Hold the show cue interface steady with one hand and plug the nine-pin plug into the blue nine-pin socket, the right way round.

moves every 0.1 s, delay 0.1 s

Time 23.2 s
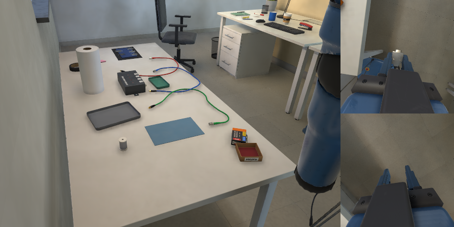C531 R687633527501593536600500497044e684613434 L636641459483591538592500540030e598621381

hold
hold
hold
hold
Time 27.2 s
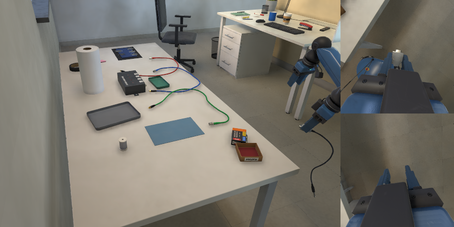C531 R652632549486593533592500540044e689613464 L635641466469591527566500575030e635621379

B497447569
B496449567
B496453563
B497456559
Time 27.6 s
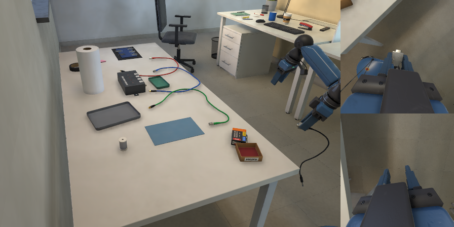C531 R635632553480593529583500556044e687613479 L634641469464591521551500586030e652621384

B497460553
B497464548
B497469541
B498474533
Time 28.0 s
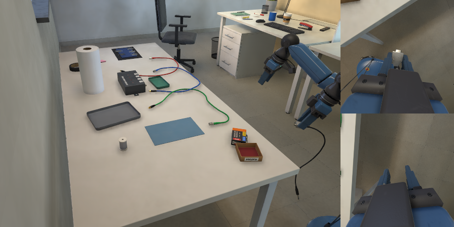C531 R617633554475594525570500571044e683613489 L632641471461591514533500594030e664621390

B498481525
B499488517
B499494509
hold
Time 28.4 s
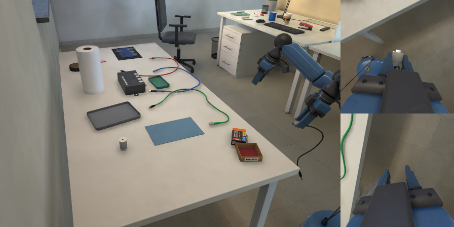C531 R609633554473594522564500577044e680613495 L632641472460591510525500597030e670621394

hold
hold
hold
hold
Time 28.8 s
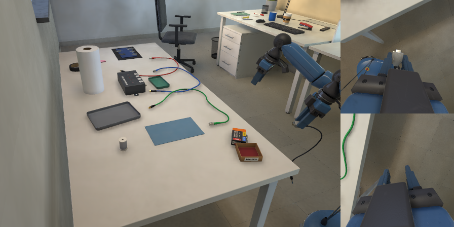C531 R609632553473593523564500577044e680613495 L631641472460591510525500597030e670621395

hold
hold
hold
hold
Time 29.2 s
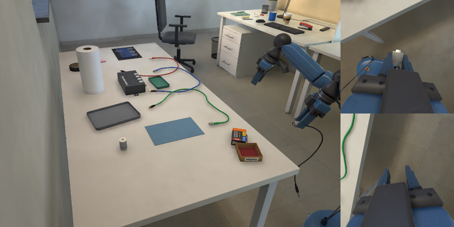C531 R609633554473593523564500577044e680613495 L631641472460591510525500597030e670621395

hold
hold
hold
hold
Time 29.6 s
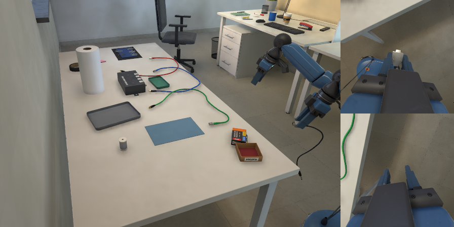C531 R609633554473593523564500577044e680613495 L631641472460591510525500597030e670621395

hold
hold
hold
hold
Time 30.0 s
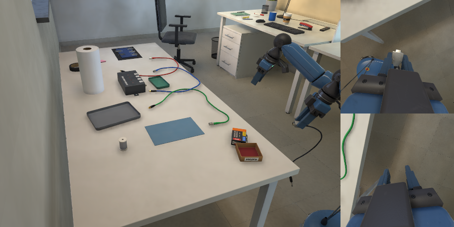C531 R609633554473593523564500577044e680613495 L631641472460591510525500597030e670621395

hold
hold
hold
hold
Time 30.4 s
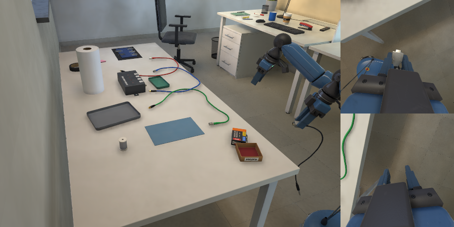C531 R609633554473593523564500577044e680613495 L631641472460591510525500597030e670621395

hold
hold
hold
hold
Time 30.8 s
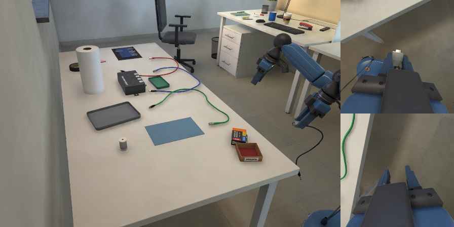C531 R609633554473593523564500577044e680613495 L631641472460591510525500597030e670621395

hold
hold
hold
hold
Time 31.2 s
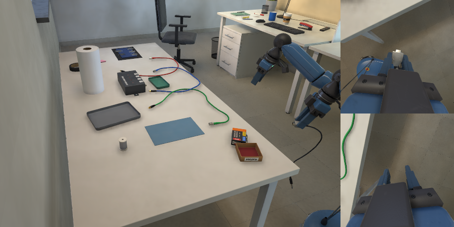C531 R609633554473593523564500577044e680613495 L631641472460591510525500597030e670621395

hold
hold
hold
hold
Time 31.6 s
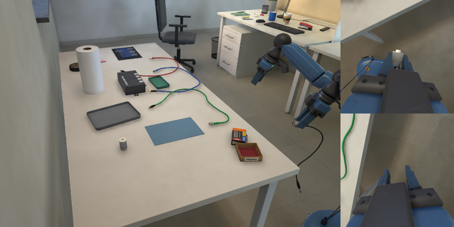C531 R609633554473593523564500577044e680613495 L631641472460591510525500597030e670621395

hold
hold
hold
hold
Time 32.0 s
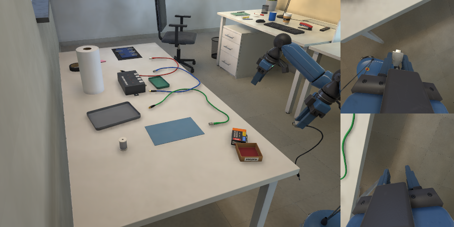C531 R609633554473593523564500577044e680613495 L631641472460591510525500597030e670621395

hold
R498501486500498500500 L499500487500501499500
R496502471500495499500 L498501473500501498500
R495502457500492499500 L496501460500502499500
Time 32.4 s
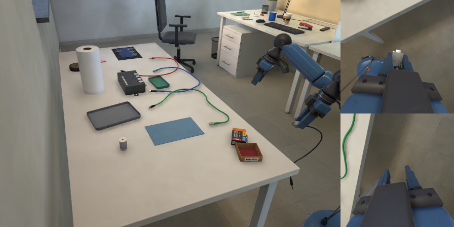C531 R608633552472593522563500578044e681613494 L631641470460591510525500597030e670621393

R494502449500491500500 L495501452499502500500
R494504446499490499500 L495501450499502500500
R494504446499490499500 L494501451500502500500
R493504447499490500500 L491502451500502500500
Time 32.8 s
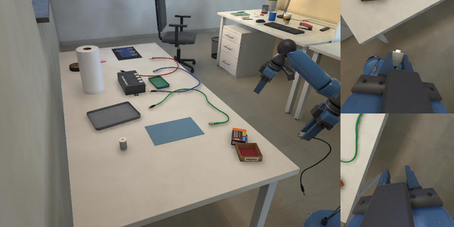C531 R606634531471594518552500585044e683617484 L629642450462592512529500596030e673625376

R493504447499490500500 L489502452499503500500
R493504446500490500500 L486502453
R493504446500490500500 L483502453500502500500
R493504447499490500500 L480501454500503500500
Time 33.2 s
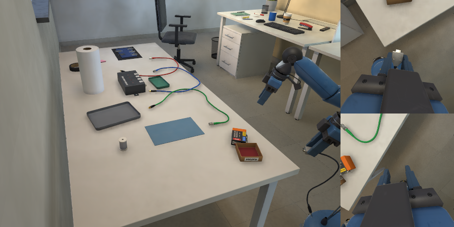C531 R603636507469594513539500592044e687620476 L624643429463592513532500595030e679626359

R494504447499490500500 L478501456499503501500
R494504447499490500500 L476501457499502501500
R493504447499490500500 L475502458500502501500
R493504447500490501500 L477501463500502500500
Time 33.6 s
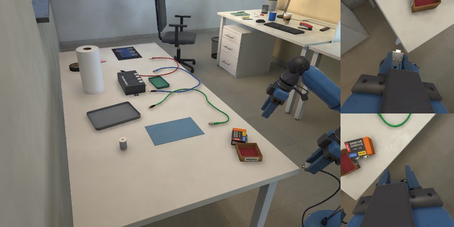C531 R600638483467594508524500597044e688621469 L614644409463592515536500593030e690624353

R493504447500491501500 L481501470499502500500
R493506449500491501500 L489501483
R492508453499491501500
R492513460499493501500
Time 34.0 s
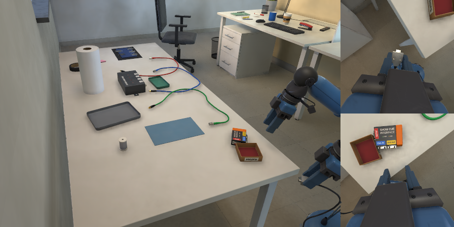C531 R596640460465594504510499599044e688621463 L606644397464592516539500592030e693624357

R492518468500494501500 L500499500
R491522477500496500500
R490522484499498500500
R485516487
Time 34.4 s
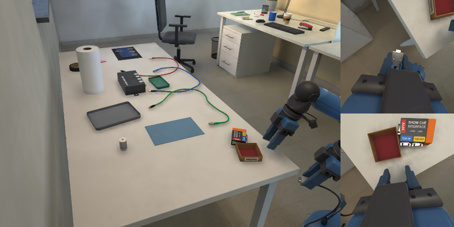C531 R592648445465594501501499600044e687621459 L606644397463592515539500592030e693624357

R479509489
R475503489500501501500
R474501490
R474500490500502500500 L500500500
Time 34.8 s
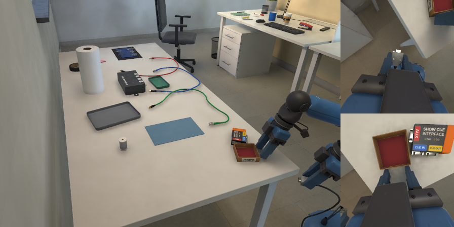C531 R584653440464593500501500600044e680618456 L606644397463592515539500592030e693624357

R474499490
R475499490500501500500
R475499490500502500500
R474499489
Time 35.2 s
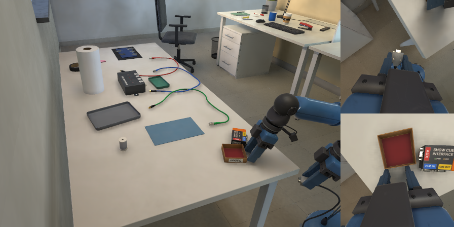C531 R572653436465594501503500600044e669612453 L606644397463592515539500592030e693624357

R474499490500501501500
R477499491500501501500
R483498494
R495491499500499500500
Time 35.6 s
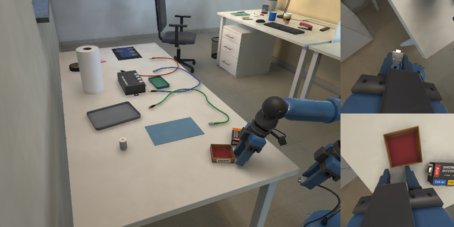C531 R561653431464593502506500600044e659604450 L606644397463592515539500592030e693624357

R506483505500496499503
R513477512501490498500
R516476517501484497507
R513483522501480496500
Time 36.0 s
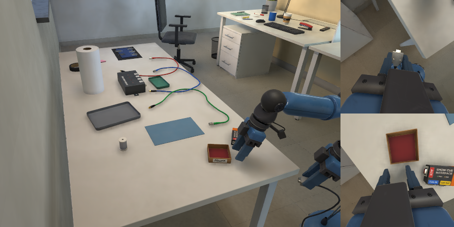C531 R562646433466594500498499600047e659604451 L606644397463592515539500592030e693624357

R509492526501478496504
R507498528501477496500
R507500528501476497504
R506500527500476498500
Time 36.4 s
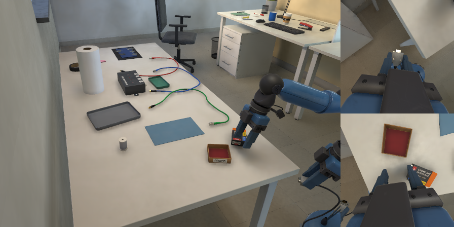C531 R567642444472596491466499594055e660606458 L606644397463592515539500592030e693624357

R506500527500477498504
R506499527500477499500
R506500528499477500505
R506500528498477500500
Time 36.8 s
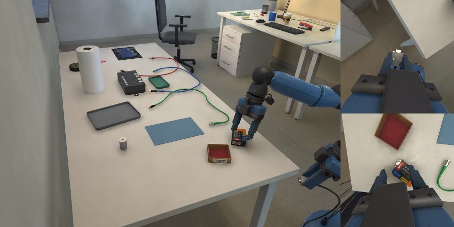C531 R569642456479596482435500576063e659605465 L606644397463592515539500592030e693624357

R506500527498477500504
R506500527498476501500
R505499527498477502503
R505499524497480502500
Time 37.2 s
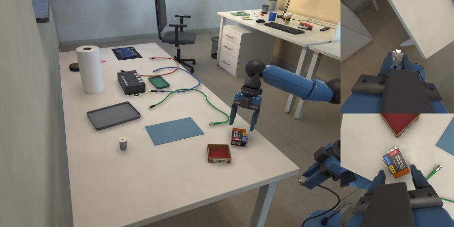C531 R572642466486596474415501552072e657603473 L606644397463592515539500592030e693624357

R505500519497484502500
R502499512499490501500
R501499504500496500500
hold
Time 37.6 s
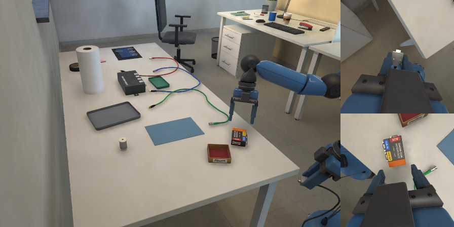C531 R574642476491594467403500525075e656601478 L606644397463592515539500592030e693624357

R500500500
hold
hold
hold
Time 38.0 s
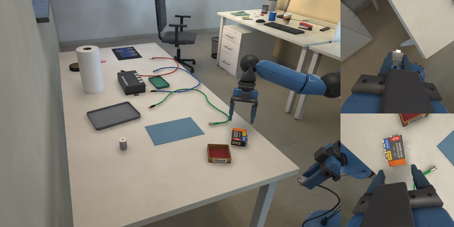C531 R574642476492594467403500525075e655600479 L606644397463592515539500592030e693624357

hold
hold
R500505498 L499500512500499500500
R499510497 L498500526500498500500
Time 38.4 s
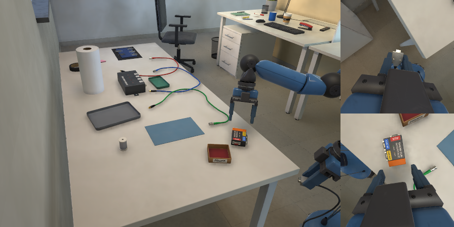C531 R574642476492594467403500525075e655600479 L606644397463592515539500592030e693624357

R498514496 L496499537500497500500
R498515495 L495499543501496500500
R498515495 L495500546501496500500
R499513495 L495500546501497500500
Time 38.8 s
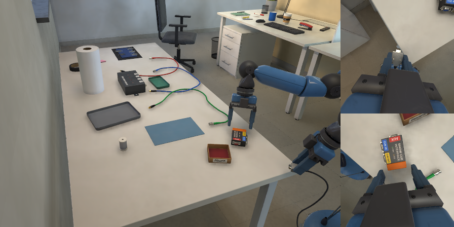C531 R573648474492594467403500525075e656601478 L604644414462592513534500594030e683626359

R500511495 L493500545501497500500
R500509496500500501460 L491501543500497500500
R499505498500500501460 L488503540500497500500
R500501500500500500460 L485505538501497499500
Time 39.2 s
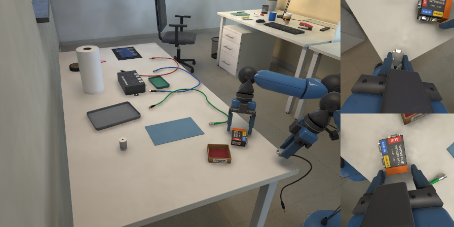C531 R573653473491594467403500525075e656601477 L601645434461592511529501596030e671626370

L481506533501498499500
R500499500500500500460 L478507529501498500500
R500500500500500500460 L478508524
R500500500500500500490 L478507519500499501500
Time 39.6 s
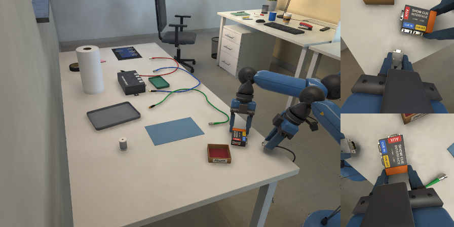C531 R572653473491594467403500525055e656601477 L592648448462592510525500597030e662623382

R500500500500500500490 L481506512
R500500500500500500490 L485505507
R500501500 L491503503
R500502499
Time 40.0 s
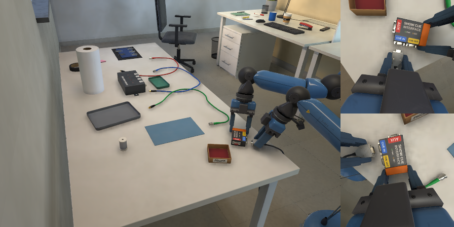C531 R572653473491594467403500525054e656601477 L585651453461592509525500597030e657621388

hold
hold
hold
hold
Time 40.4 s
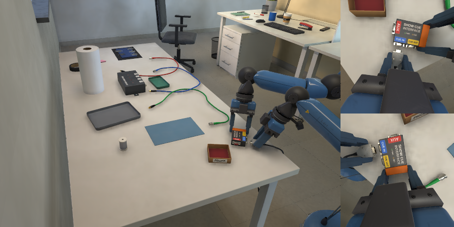C531 R572653473491594467403500525054e656601477 L585651453461591510525500597030e656621389

hold
hold
hold
hold
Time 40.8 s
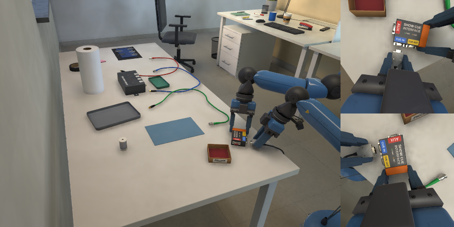C531 R572653473491594467403500525054e656601477 L585651453461591510525500597030e656621389

hold
hold
hold
hold
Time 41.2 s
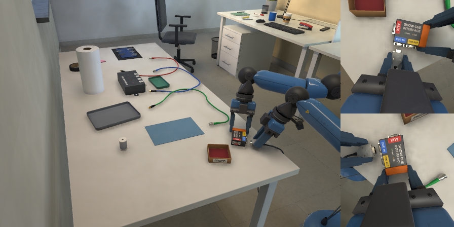C531 R572653473491594467403500525054e656601477 L585651453461591510525500597030e656621389

hold
hold
hold
hold
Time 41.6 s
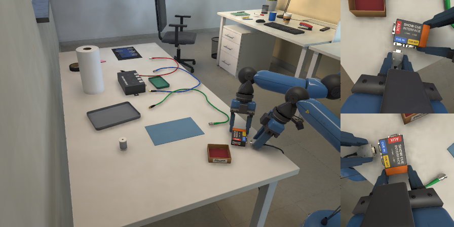C531 R572653473491594467403500525054e656601477 L585651453461591510525500597030e656621389

hold
hold
hold
hold
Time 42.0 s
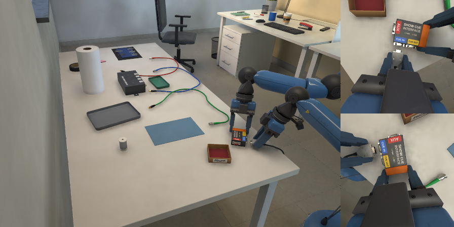C531 R572653473491594467403500525054e656601477 L585651453461591510525500597030e656621389

hold
hold
hold
hold
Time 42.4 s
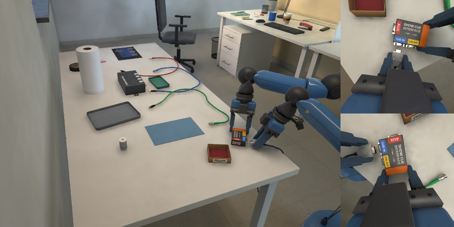C531 R572653473491594467403500525054e656601477 L585651453461591510525500597030e656621389

hold
hold
hold
hold
